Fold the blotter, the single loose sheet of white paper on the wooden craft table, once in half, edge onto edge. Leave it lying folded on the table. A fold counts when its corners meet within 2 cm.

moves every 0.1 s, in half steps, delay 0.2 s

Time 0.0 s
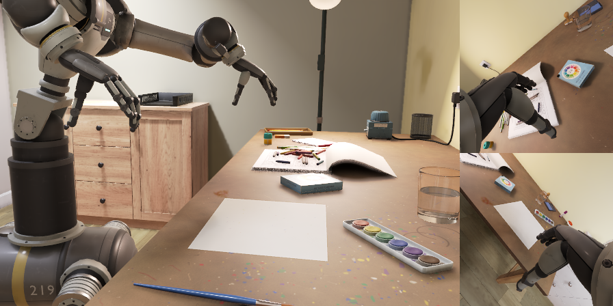C512 R449528424500600500600500504080t513490603i518589604m503590605r489590602l476588586e377424430 L516528534500600500400500496081t513510603i518411604m503410605r489410602l476412586e481495612

hold
R500502500 L500494500e493516495
Re506496485 L498482499501500498500e481536488
R500502500e508492475 L498472499e467538480
Re509492467 L498468499e460530477
Re510492465 L498468499e457522474
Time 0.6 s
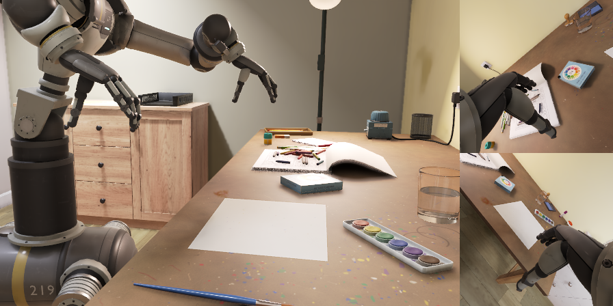C512 R450528424500600500600500504080t513490603i518589604m503590605r489590602l476588586e378424428 L516524534501600500400501496081t513510603i518411604m503410605r489410602l476412586e477500609

Re511492468 L500474500500500500500e456520471
R500500500e508492475 L502480501e458522470
R500498500e504494484 L502490501e464528471
L502500501499500502500e473534470
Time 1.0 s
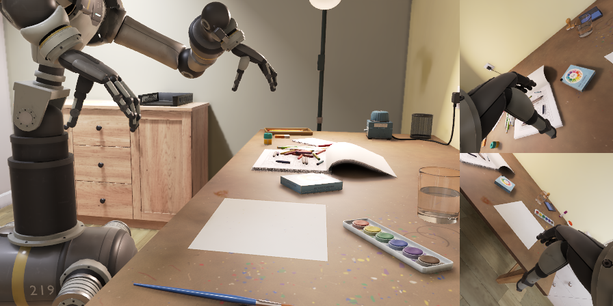C512 R449528424500600500600500504080t513490603i518589604m503590605r489590602l476588586e379422422 L516518534501600500400501496081t513510603i518411604m503410605r489410602l476412586e470503605

L502506501e487526480
hold
hold
hold
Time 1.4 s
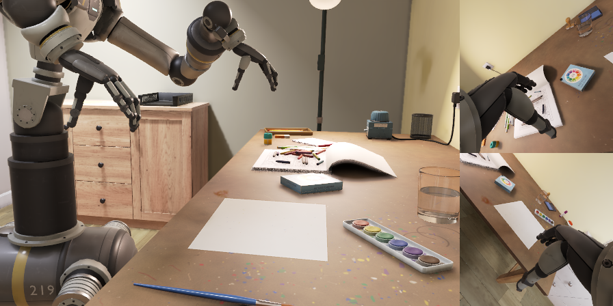C512 R450528424500600500600500504080t513490603i518589604m503590605r489590602l476588586e380422420 L516519534499600500400499496081t513510603i518411604m503410605r489410602l476412586e464509599

R510510506500502500500t500501500i500499500m500499500r500499500l500499501
R525522512499504502500t500504501i500496501m500495500r500495500l500497502
R540532518500506504500t500508501i500492501m500492500r500492500l500494503
R549538524500508504500t500510501i500490501m500490500r500490500l500492504
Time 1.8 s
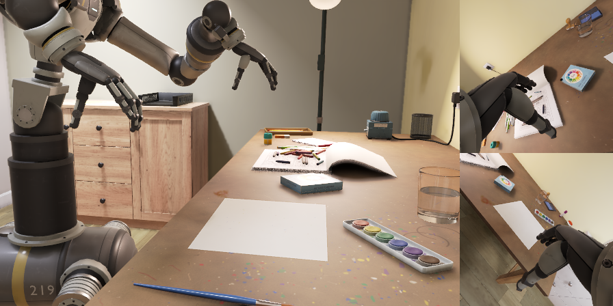C512 R452530426500600500600500503080t513491604i518587605m503588605r490588602l476587587e384423418 L516518534500600500400500496081t513510603i518411604m503410605r489410602l476412586e464509599

R556546531500510504500t500511500i500490500m500489500r500490500l501492504
R563552532500510504500t500511500i500490500m500489500r500489500l501493503
R566556533500510504500t500503500i500499500m500499500r500494500
R568556534500510504500t501518499i500491500m500495500r500495500l500494501
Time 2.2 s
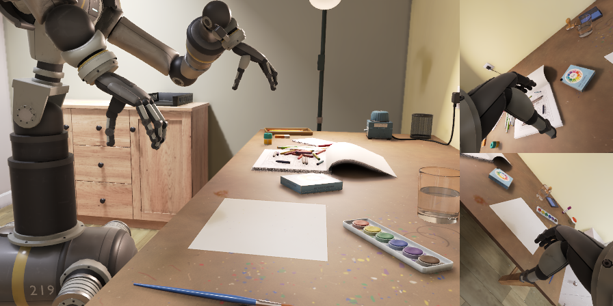C512 R462538431496600500600504497061t513503605i518576605m503576605r490577602l477578591e398427415 L516518534500600500400500496081t513510603i518411604m503410605r489410602l476412586e464509599

R568556534500510504500t500503500i500498500m500497500r500499500l500497500
R566554535501510503500t500501500i500497500m500495500r500498500l500498500e531610478
R553542528499510502500e494618478 Le500502500
R540530518499508502500l500499500e464626483
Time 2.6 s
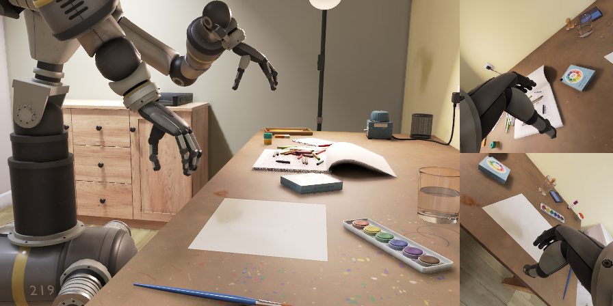C512 R476551438492600501599508490044t513513605i518569606m503571605r490571602l477572592e415442410 L516518534500600500400500496081t513510603i518411604m503410605r489410602l476412586e464509599

R532524513500506500500e439648491 L498498499
R529528514500504500500e441662508
R534534518501504503500
R542542524501506503500
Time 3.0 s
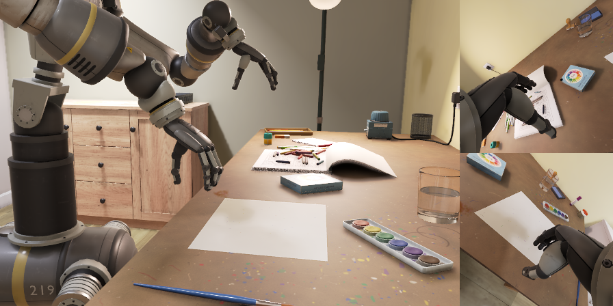C512 R485559442491600502598510483047t513510605i518570606m503569605r490570602l477571592e405479407 L516518534500600500400500496081t513510603i518411604m503410605r489410602l476412586e464510599

R535540521499506502500
R520534515499504502500
R509520506
hold
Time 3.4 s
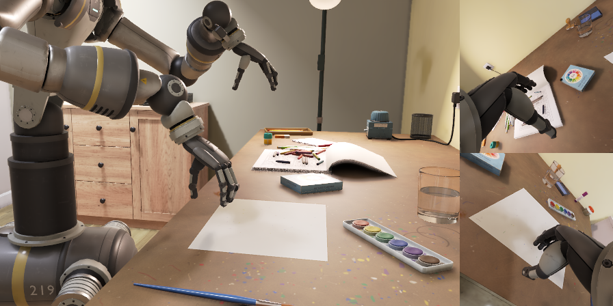C512 R492566446489599502597512480047t513510605i518570606m503569605r490570602l477571592e406498413 L516518534500600500400500496081t513510603i518411604m503410605r489410602l476412586e464510599

R502500501
hold
hold
R504502500
R509504499
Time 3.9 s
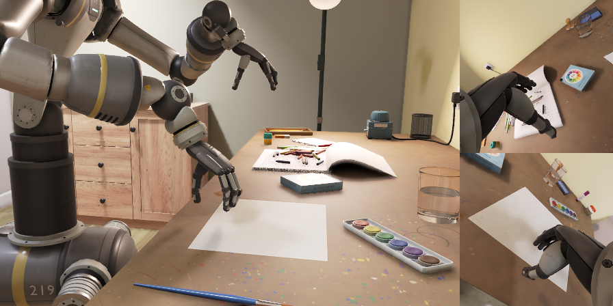C512 R493568447488599502597512479047t513510605i518570606m503569605r490570602l477571592e406501415 L516518534500600500400500496081t513510603i518411604m503410605r489410602l476412586e464510599

R508504501
hold
hold
R500500500
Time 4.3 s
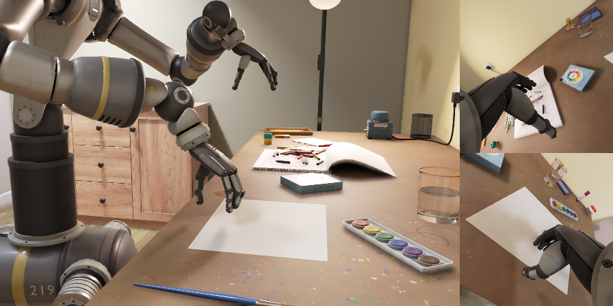C512 R494568447488599502597512479047t513510605i518570606m503569605r490570602l477571592e407503416 L516518534500600500400500496081t513510603i518411604m503410605r489410602l476412586e464510599

R500504500
R500510500
R500512500
R501512498
R501510498
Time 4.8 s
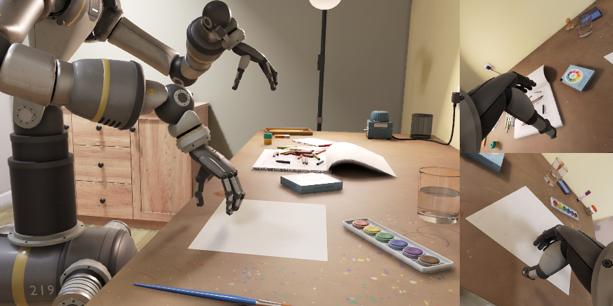C512 R494570447488599503597512479047t513510605i518570606m503569605r490570602l477571592e407503416 L516518534500600500400500496081t513510603i518411604m503410605r489410602l476412586e464510599

R500510500
R500512500
R500512500
R500512500
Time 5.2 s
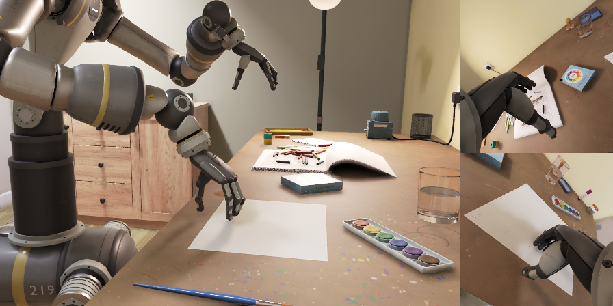C512 R494572446488599502597512479047t513510605i518570606m503569605r490570602l477571592e407505417 L516518534500600500400500496081t513510603i518411604m503410605r489410602l476412586e464510599

R499512502
R500500500
R498500499m500501500
Ri501501500
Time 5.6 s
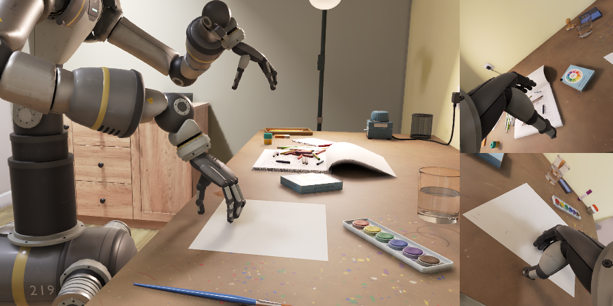C512 R494573446489599502597511479046t513510605i517568605m503568605r490570602l477571592e407506417 L516518534500600499400500496081t513510603i518411604m503410605r489410602l476412586e464510599

hold
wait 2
R497504501
R497506501
R491506501i500500499
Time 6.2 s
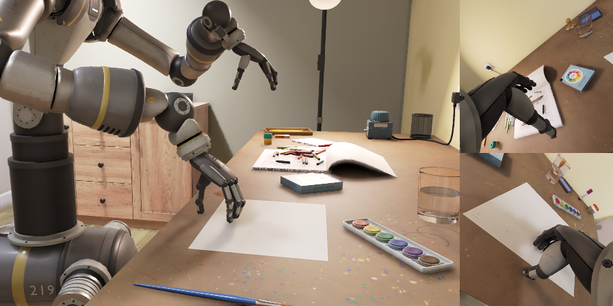C512 R494573446489599502597512479047t513510605i518569605m503569605r490570602l477571592e407506417 L516518534500600500400500496081t513510603i518411604m503410605r489410602l476412586e464510599

R486506503
R477506504
R472504506
R467504508i500500501
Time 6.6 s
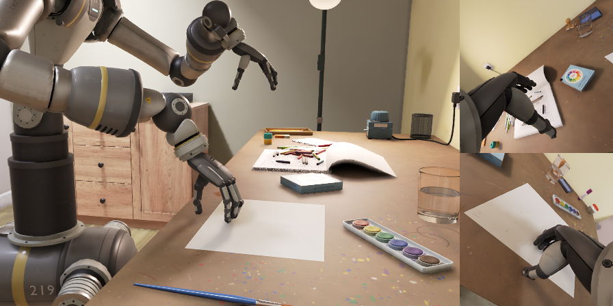C512 R493573447489599502597511479047t513510605i518570605m503569605r490570602l477571592e406505417 L516518534500600500400500496081t513510603i518411604m503410605r489410602l476412586e464510599

R465504507
R463504507
R461506506i500498500m500499501
R463506507
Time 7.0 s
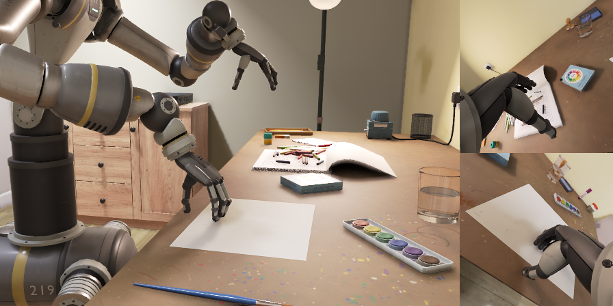C512 R486573448489599502597511479048t513510605i518571605m503570605r490570602l477571592e401501414 L516518534500600500400500496081t513510603i518411604m503410605r489410602l476412586e464510599

R465506507i500497500
R467506506500500500500i500497500
R470508505499500493500
R472512506497500481500
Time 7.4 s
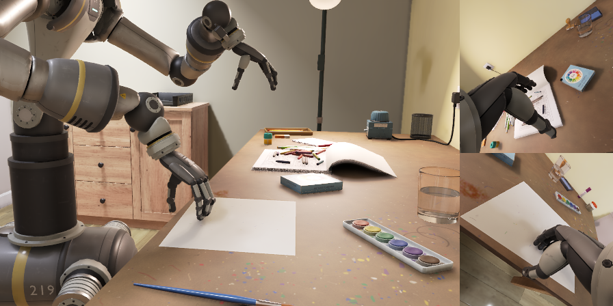C512 R479573450490599502597511479047t513510605i518570605m503569605r490570602l477571592e398498413 L516518534500600499400500496081t513510603i518411604m503410605r489410602l476412586e464510599

R472514506494500472500i499500500
R474516507495500465500i500501500e427534527
R477516504493502463500m500499500
R479516504493502463500i500501500
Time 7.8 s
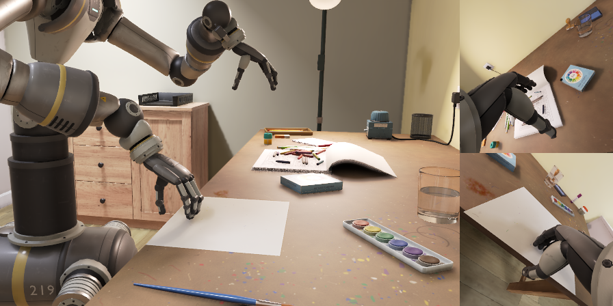C512 R475574451503600499598497480047t513510605i518568605m503570605r490570602l477571592e390499414 L516518534500600499400500496081t513510603i518411604m503410605r489410602l476412586e464510599

R481516503492500462500m500497500
R484516502492500462500
R487514501492500462500m500496500e417566609
R490512503492500467500
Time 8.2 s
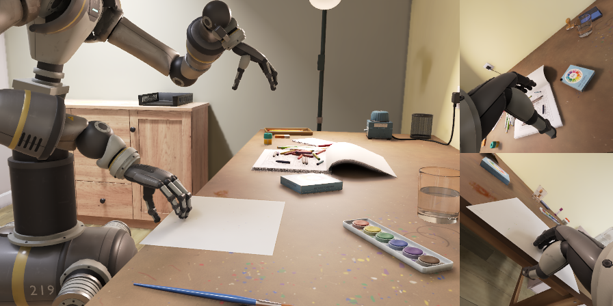C512 R471577451534594493592465481048t513510605i517569605m503571606r490570602l477571592e366514431 L516518534500600500400500496081t513510603i518411604m503410605r489410602l476412586e464510599

R493510501494500472500m501496499
R498506499495500474500
R501502496494502478500
R496508500495502485500m500501500e520566717
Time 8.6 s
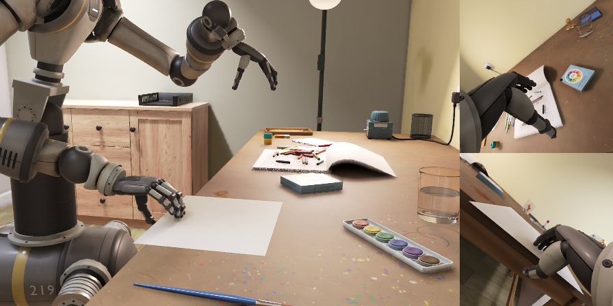C512 R470578451554584489582445483046t513510605i517569605m503569605r490570602l477571592e356524450 L516518534500600500400500496081t513510603i518411604m503410605r489410602l476412586e464510599

R491514505497500490500m499502500e539542671
R494510504498500488500e542524614
R497508503498500488500
R499504502498500488500t500502500i500497500m500498500r500498500l500498500
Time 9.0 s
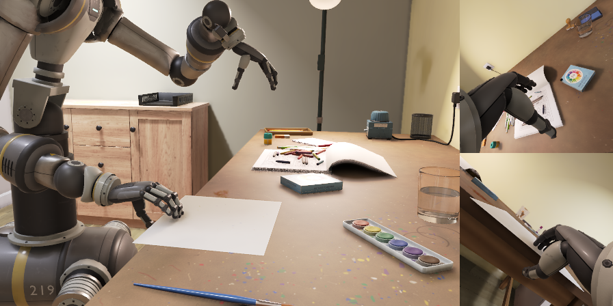C512 R470579451563576486574435484047t513510605i517569605m504569605r490570602l477571592e358537490 L516518534500600499400500496081t513510603i518411604m503410605r489410602l476412586e464510599

R500500500t500505499i500497500m500499500r500495500l500496500e510502513
R503496499t501515498i500492500m500496500r500495500l500496500e496498490
R503496499500500500500t500502500i500497500m500497500r500498500l500499500e490498481
R504494500t499501500i500495500m500495500r500497500l500497500e490498481
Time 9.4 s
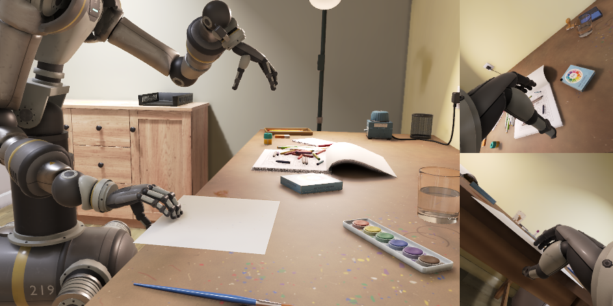C512 R470580452569571485569429485045t513511605i517569605m503569605r490568602l477569592e363539501 L516518534500600499400500496081t513510603i518411604m503410605r489410602l476412586e464510599

R504494500t499498501i500496500m500496500r500497500l500497500e490498481
R504492500t500502500i500495500m500496500r500495500l500496500e490498481
R503492499t500503500i500496500m500496500l500496500e490498481
R504492500t500504500i500495500m500496500r500495500l500496500e492496482
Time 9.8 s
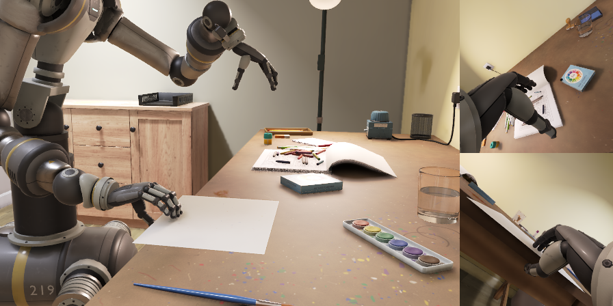C512 R470579451569571485569429485035t513516604i517563605m503564605r490564602l477565592e361538497 L516518534500600500400500496081t513510603i518411604m503410605r489410602l476412586e464510599

R504490500t500504500m500496500l500496500e491496479
R505488498t500504500i500495500m500496500r500496500l500496500e491496479
R505492498t500504500m500496500r500497500l500496500e493498480
R504494500t500504500i500495500m500496500r500495500l500495500e492496484
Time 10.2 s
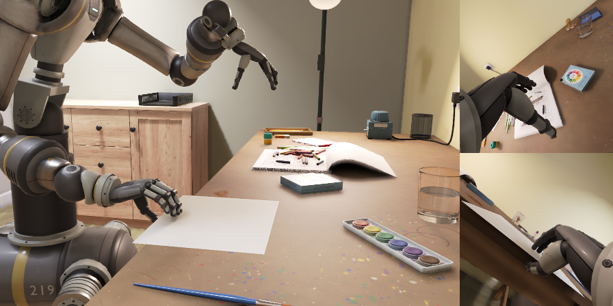C512 R471577451569571485569429485026t513520604i517558605m503559605r490558602l477560592e359538493 L516518534500600499400500496081t513510603i518411604m503410605r489410602l476412586e464509599

R500492500t500504500m500496500e492496484
R500488500t500504499i500497499m500499500r500496500l500496500e492494484
R502490501t501513496i500493498m500497499r500495500l500495500e493496484
R503492499t499500500i501500500m500499500r500500499l500501500e495496485
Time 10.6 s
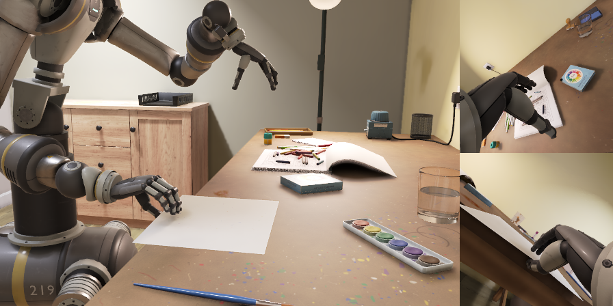C512 R472575451569571485569429485016t513525604i517553605m503555605r490553602l477555592e358537489 L516518534500600500400500496081t513510603i518411604m503410605r489410602l476412586e464510599

Rt500501500i501500500r500499500l500499500
R502498501t501508498i500496499m500497500r500498500l500498500
Rt500498500i500501500m500501500r500501500l501500500
Rt500505499i499497500m500498500r500498500l500498500
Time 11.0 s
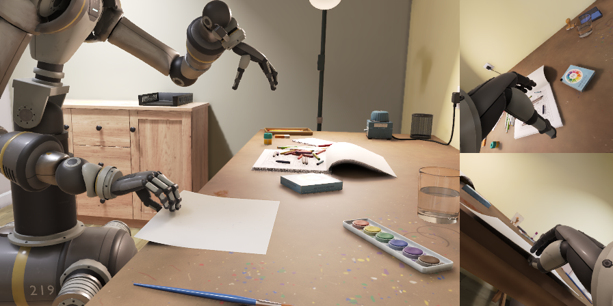C512 R472573451569571485569429485009t513530603i518550605m503553605r490551602l477553592e357536486 L516518534500600500400500496081t513510603i518411604m503410605r489410602l476412586e464509599

Rt499492502i500504501m500500501r500503500l500503500
Ri500503501
hold
hold
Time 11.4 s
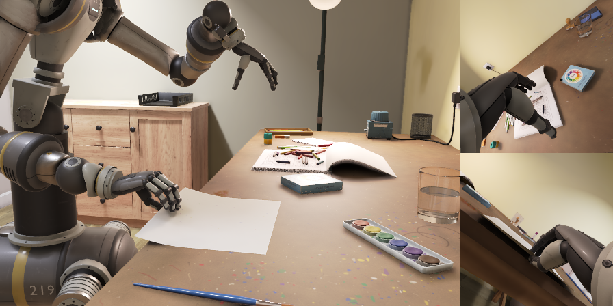C512 R472573451569571485569429485004t513533603i517548605m503551605r490550602l477551592e357536486 L516518534500600500400500496081t513510603i518411604m503410605r489410602l476412586e464510599

hold
Ri500499500m500499500r500499500l500499500
Rt500504501i500496500m500495500r500496500l500495500
Ri500495500r500495500
Rt500505500
Rt500505498i500497499m500497499r500495500l500495500
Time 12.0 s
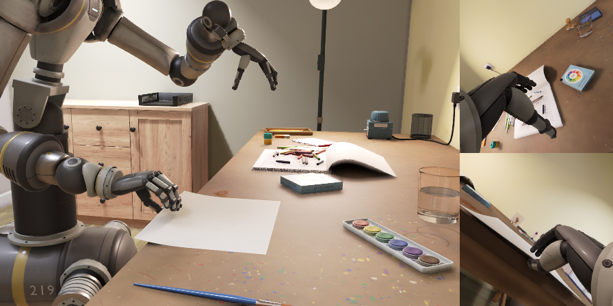C512 R472573451569571485569429485010t512527604i518550605m503550606r490551602l476552592e357536486 L516518534500600500400500496081t513510603i518411604m503410605r489410602l476412586e464510599

Rt500502500i500499500m500500499r500499500l500499500
hold
Rm500501500
hold
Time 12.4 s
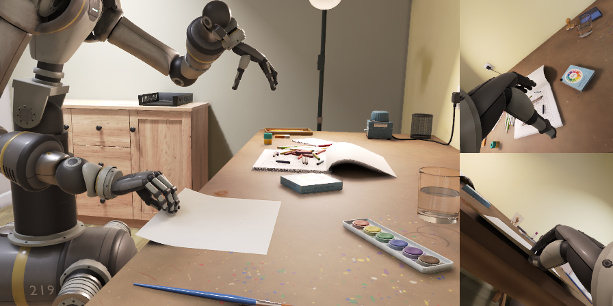C512 R472573451569571485569429485001t513532604i518546605m503546605r490546602l476547592e357536486 L516518534500600500400500496081t513510603i518411604m503410605r489410602l476412586e464510599

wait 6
R503498497502500512500
R505496498505500524500
R505496498508500529500
R504500501506500528500
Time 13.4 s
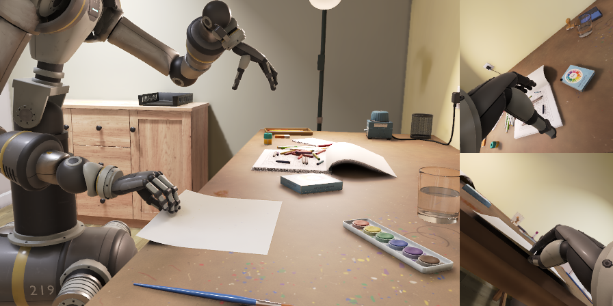C512 R473573451565575486573434484002t513532605i518546605m503547605r490547602l476548592e354532471 L516518534500600499400500496081t513510603i518411604m503410605r489410602l476412586e464510599

R501502503503500519500
R500500500
hold
hold
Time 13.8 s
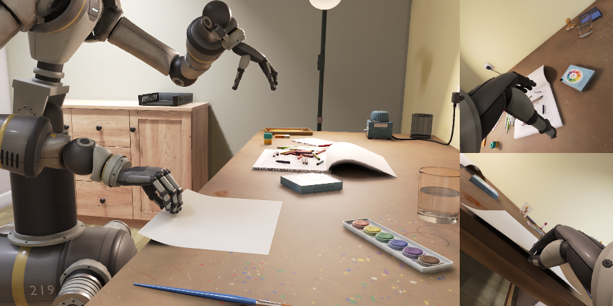C512 R473573451552585489583447482002t513532605i518546605m503547605r490547602l476548592e357524449 L516518534500600500400500496081t513510603i518411604m503410605r489410602l476412586e464510599

hold
hold
R498502499497500486500t500498500i500502500m500502501r500502500l500503500
R496506499495500474500t500499500i500501500m500501501r500501500l500501500
R493510501494500472500t500496500i500504500m500504500r500504500l500504500
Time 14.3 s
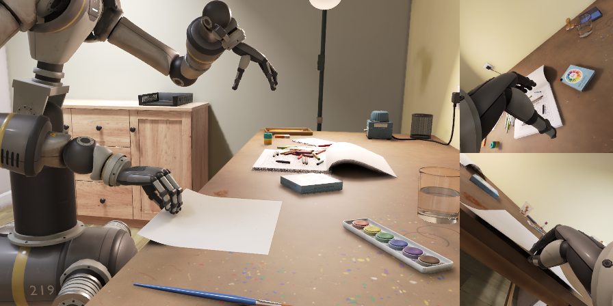C512 R473573451552585489583447482002t513532605i518546605m503547605r490547602l476548592e357524449 L516518534500600500400500496081t513510603i518411604m503410605r489410602l476412586e464510599

R494512504493500474500t500499500i500501500m500500499r500501500l501500500e528556686
R496514505496500483500t500497500i500504500m500503500r500503500l501503500
R499508502t500499500i500501500m500501500r500501500l500501500
R503506499t500496499i500504500m500504500r500504500l500504500
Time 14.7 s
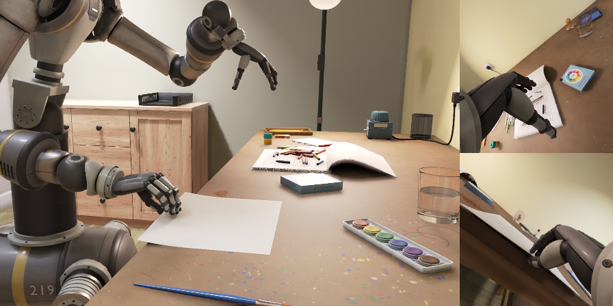C512 R472575451568572485570430485007t512529605i518549605m503549605r490550602l477551592e358537489 L516518534500600500400500496081t513510603i518411604m503410605r489410602l476412586e464510599

R503508499t500499500i500501500m500501500r500501500l500501500e503502493
R504508500t500496500i500503500m500503500r500503500l500503500e502502490
R504506500t500494500i500506500m500506500r500506500l500506500e503502493
R504506500t500493500i500507500m500507500r500507500l500507500e505502498
